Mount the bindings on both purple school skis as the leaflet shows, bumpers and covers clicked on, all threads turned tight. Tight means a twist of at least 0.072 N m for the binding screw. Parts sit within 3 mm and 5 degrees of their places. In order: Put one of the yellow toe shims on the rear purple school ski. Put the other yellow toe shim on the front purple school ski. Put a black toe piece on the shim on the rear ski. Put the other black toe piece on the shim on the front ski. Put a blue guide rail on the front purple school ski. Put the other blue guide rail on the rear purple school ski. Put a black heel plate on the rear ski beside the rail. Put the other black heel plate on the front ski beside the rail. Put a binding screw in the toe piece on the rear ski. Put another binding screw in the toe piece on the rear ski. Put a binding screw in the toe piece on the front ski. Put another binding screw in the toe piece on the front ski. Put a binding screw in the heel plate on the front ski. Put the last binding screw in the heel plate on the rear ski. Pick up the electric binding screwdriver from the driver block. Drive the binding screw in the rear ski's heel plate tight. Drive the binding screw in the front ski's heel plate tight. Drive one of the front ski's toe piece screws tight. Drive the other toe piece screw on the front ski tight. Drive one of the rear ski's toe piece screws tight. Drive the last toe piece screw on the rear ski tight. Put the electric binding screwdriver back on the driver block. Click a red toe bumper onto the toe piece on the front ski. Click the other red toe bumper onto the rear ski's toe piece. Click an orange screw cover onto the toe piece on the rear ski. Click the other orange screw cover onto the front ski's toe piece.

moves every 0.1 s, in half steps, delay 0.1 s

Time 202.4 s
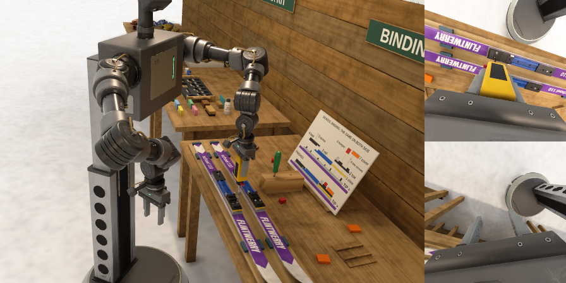C526 R466726548500600500423500563058e448629496 L544704602500600500466500594042e551608656

L500516500500504500500
L500516500
hold
L500516500499502502500
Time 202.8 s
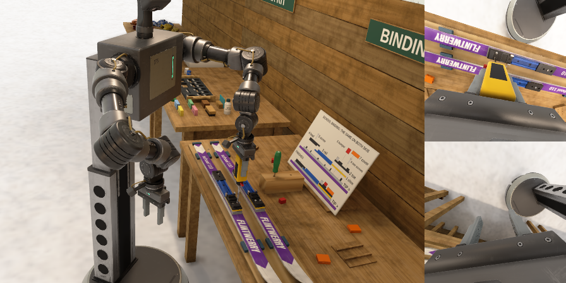C526 R465726548500600500423500563058e448629496 L544704602501600500468500595042e551608655

L500516500500504500500
hold
hold
L502514501499502502500
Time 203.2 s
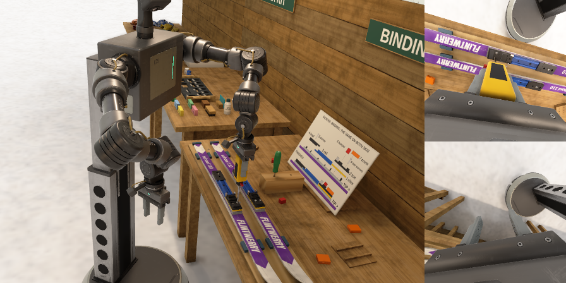C526 R465726548500600500423500563058e448629496 L543704601501600501470500595042e551608655

L502516501499504502500
hold
hold
L500514500498504499500
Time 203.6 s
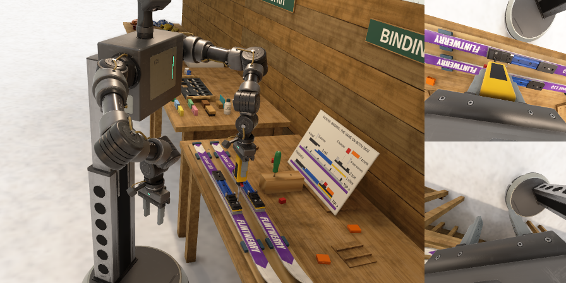C526 R465726548500600500423500563058e448629496 L544704602500600500471500596042e551608655

L500516500
L502516501499504502500
hold
L500514500500502500500
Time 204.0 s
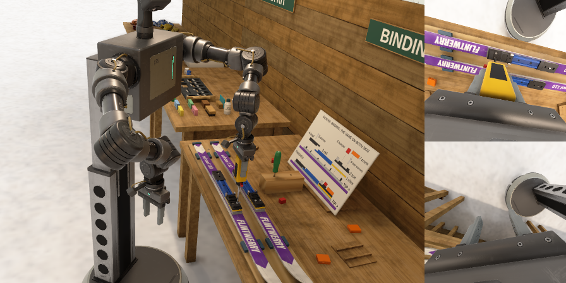C526 R465726548500600500423500563058e448629496 L544705602501600500473500596042e551608655

L500516500500502500500
L500516500500504500500
hold
hold
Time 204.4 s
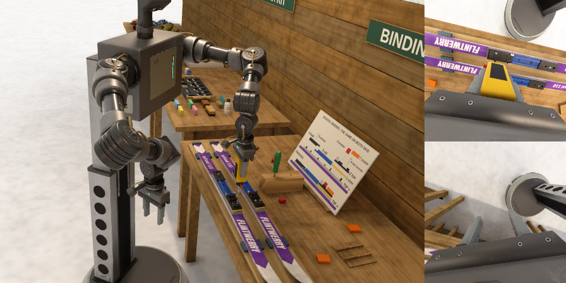C526 R465726548500600500423500563058e448629496 L543705602501600500475500597042e551608655

L502514501499502502500
L502514501499504502500
L500516500
L500516500500504500500
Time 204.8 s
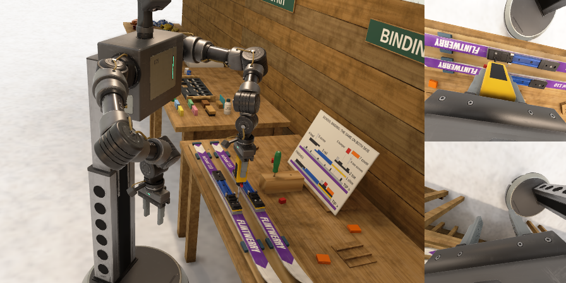C526 R465726548500600500423500563058e448629496 L544705602500600500477500597042e551608655

hold
hold
L504500498500500500500
hold
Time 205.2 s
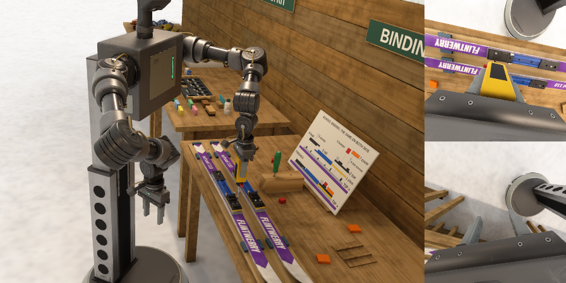C526 R465726548500600500423500563058e448629496 L544705602501600500476500597042e551608655

hold
hold
L500500500
L500500500498498499500
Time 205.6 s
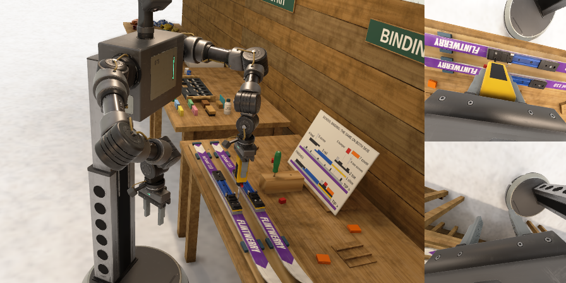C526 R465726548500600500423500563058e448629496 L544705601500600500475500597042e551608655

L500500500498486499500
L500498500498480499500
L500498500500482500500
L501496498
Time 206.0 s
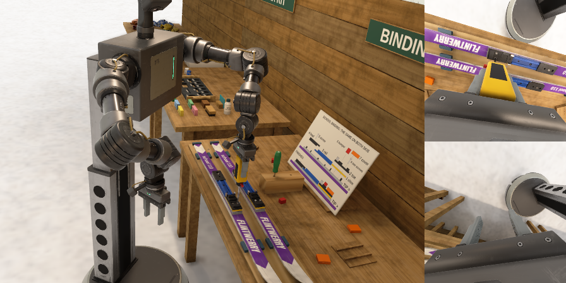C526 R466726548500600500423500563058e448629496 L544705602500600500466500594042e551609656

L500492500
L500490500499500497500
hold
hold
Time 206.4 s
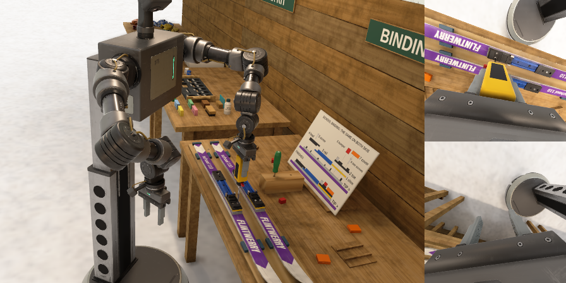C526 R466726548500600500423500563058e448629496 L544704601501600500464500593042e551609656

hold
L508490502
L521484508
L546480516
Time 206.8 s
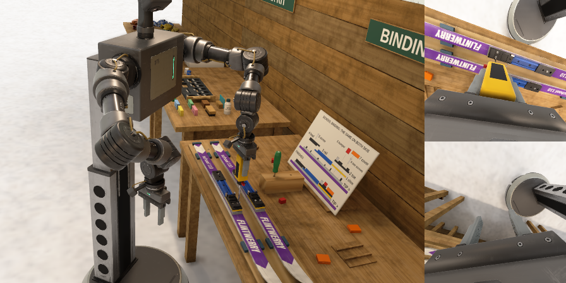C526 R466726548500600500423500563058e448629496 L546703602501600500464500593042e552607657

L570484523
L578488525
L571492521
L547500514
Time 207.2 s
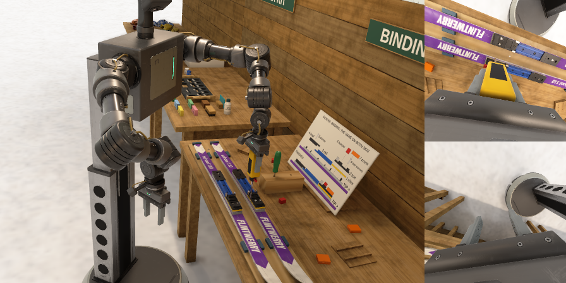C526 R466726548500600500423500563058e448629496 L560700606501600500464500593042e554606662

L524508507
hold
hold
hold
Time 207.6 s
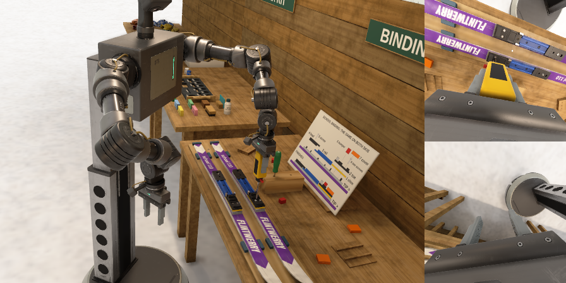C526 R466726548500600500423500563058e448629496 L563702607501600500464500593042e555607662

hold
L500508500
L498514499499500502500
L498512499
hold
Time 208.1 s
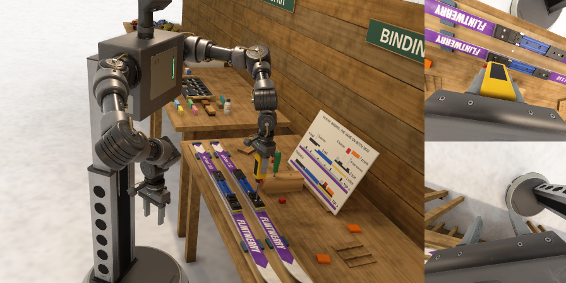C526 R466726548500600500423500563058e448629496 L563704607500600500464500593042e555608662

hold
L498502499
L500506500
L500510500
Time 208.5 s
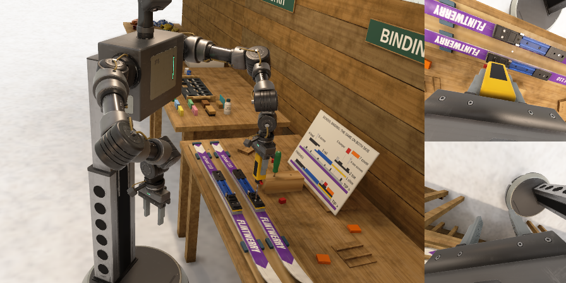C526 R466726548500600500423500563058e448629496 L563704607500600500464500593042e554609661

L500512500498502499500
L500514500
L501516498500504500500
hold
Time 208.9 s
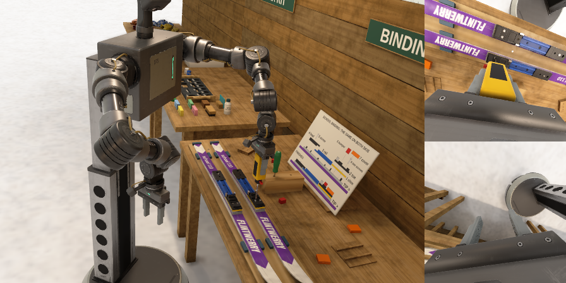C526 R465726548500600500423500563058e448629496 L563704607501600500465500594042e554609661

hold
L502516501497502501500
L502516501497504501500
hold
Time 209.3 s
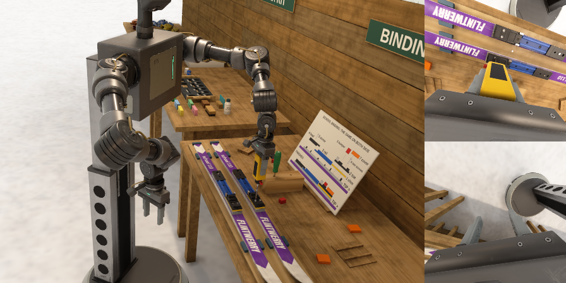C526 R465726548500600500423500563058e448629496 L563704607501600500467500594042e554609661

L501516498500504500500
L501516498
hold
L500516500497502501500
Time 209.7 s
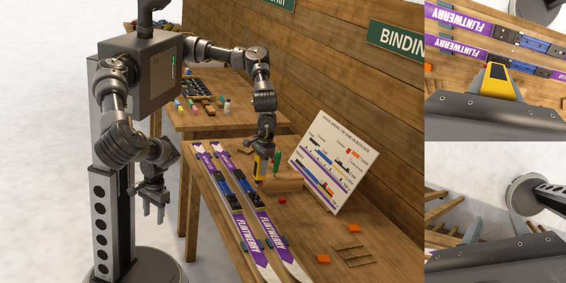C526 R465726548500600500423500563058e448629496 L563704607501600501468499595042e554609661

L502516501497504501500
L502518501
hold
L501516498500502500500
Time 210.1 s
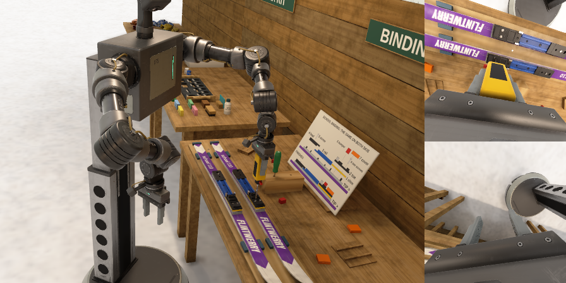C526 R465726548500600500423500563058e448629496 L563705607500600500470500595042e554609661

L501516498500504500500
hold
L502516501497504501500
hold
